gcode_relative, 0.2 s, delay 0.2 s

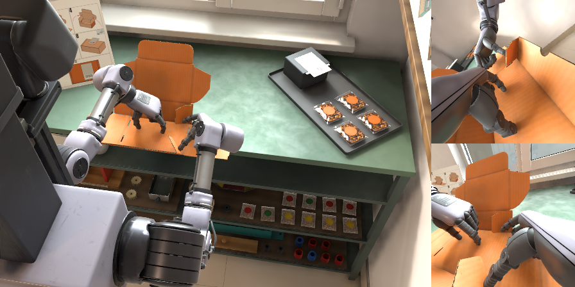R 628 -96 827, 0 74 -67, 100 0 0, 70, tips 16 -16 121, 25 95 127, 5 43 74, -11 40 66, -27 37 60. L 644 19 817, 6 -1 -100, -3 100 -1, 47, tips 13 -1 124, 24 -83 125, 5 -43 73, -11 -41 65, -27 -38 58. Base. Camera -281 -364 1866, 64 12 -76, 16 -99 -2

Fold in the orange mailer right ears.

T1 G91 G1 X0.1 Y4.0 Z-0.2 A0.4 B0.0 C0.0 S72.2
T1 M100 (thumb) -0.9 -1.4 -0.1
T1 M100 (index) 0.1 1.5 -0.7
T2 G91 G1 X0.0 Y0.0 Z0.0 A0.0 B0.0 C0.0 S44.4
